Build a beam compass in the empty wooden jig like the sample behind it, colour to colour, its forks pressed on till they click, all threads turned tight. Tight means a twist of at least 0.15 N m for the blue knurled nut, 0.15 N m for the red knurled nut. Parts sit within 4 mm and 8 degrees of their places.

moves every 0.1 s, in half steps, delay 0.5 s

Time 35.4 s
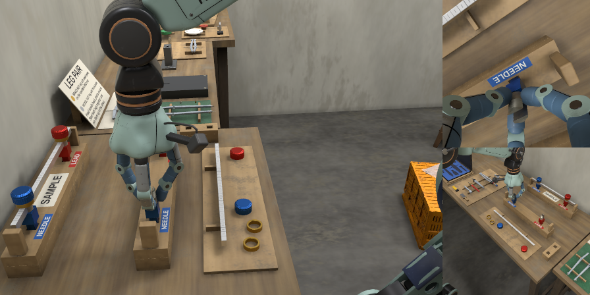C531 R474600380498600499415498448013t500487646i512507645m487507646e554505394

R500520500
R500508500t500504499i495497499m505497499
R500502500t500501499i498499499m502499499
R500496500t500499500i501500500m499500500
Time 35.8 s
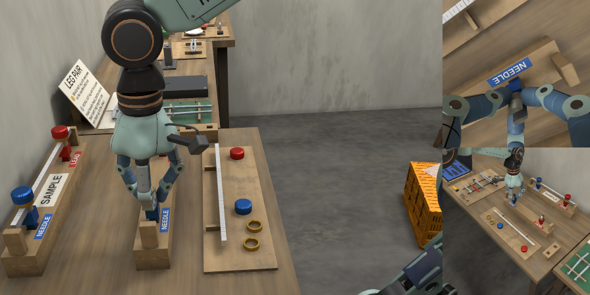C531 R474601380498600499415497448013t500487646i512507645m486507645e554505394

R500496500t500497500i503501500m497501500
R500494500t500495500i504502500m495502500
R500482500t500493500i506503500m494504500
R500470500i504503501m497502501
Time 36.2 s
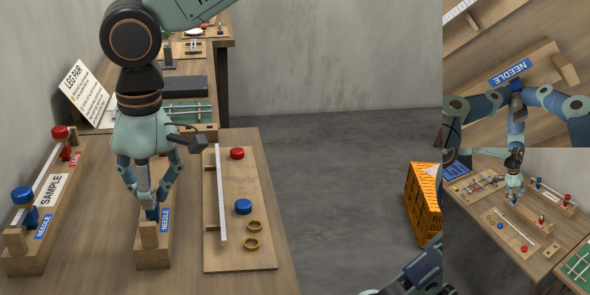C531 R474600380499600499415498448013t500486647i512507645m486508646e554505394

R500466500i503502501
R500468502500502500500t500501500i500500501m502499501
R510476515500508500500t500504499i497498499m503499499
R524484531500518500500t500501500i500500501m501500500
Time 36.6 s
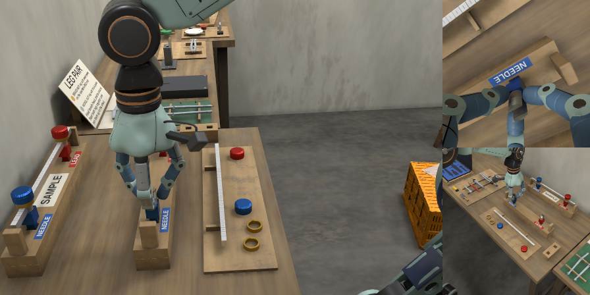C531 R474599380499600499415499448021t500482646i515509645m483509645e554505395

R551494560502530498500t500503499i496498498m504498498
R572504585502540498500t500499501i500500501m500500501
R580518598500544498500
R578532596500544498500
